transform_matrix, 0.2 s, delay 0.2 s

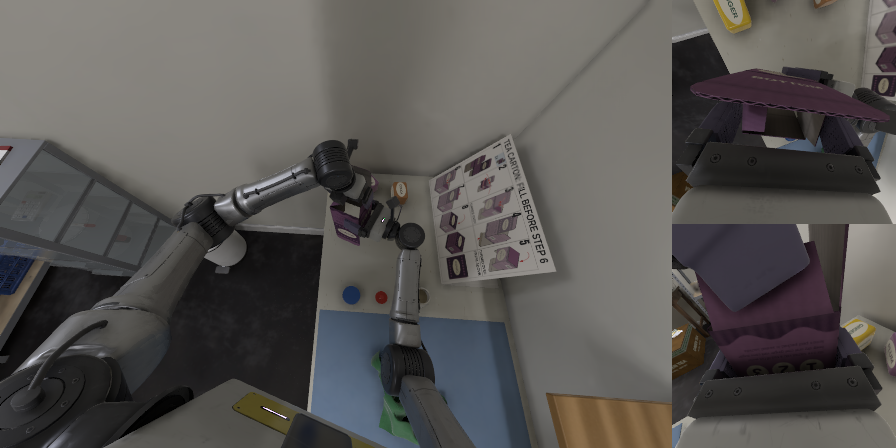R 524 67 171, 18 98 -5, 98 -18 -7, 85. L 535 88 243, 24 -22 -94, -17 -97 18, 94. Head 20 66. Camera 216 20 780, 38 13 -92, 34 -94 0
right matrix: 0.077 0.981 0.176 0.524 0.041 -0.179 0.983 0.067 0.996 -0.068 -0.054 0.171; gripper: 0.085
left matrix: 0.955 -0.167 0.244 0.535 -0.113 -0.969 -0.222 0.088 0.273 0.184 -0.944 0.243; gripper: 0.094
head: 0.343 1.157

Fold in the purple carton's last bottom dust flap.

right matrix: 0.077 0.981 0.175 0.524 0.041 -0.179 0.983 0.067 0.996 -0.069 -0.054 0.170; gripper: 0.083
left matrix: 0.954 -0.168 0.250 0.538 -0.124 -0.976 -0.181 0.108 0.274 0.141 -0.951 0.225
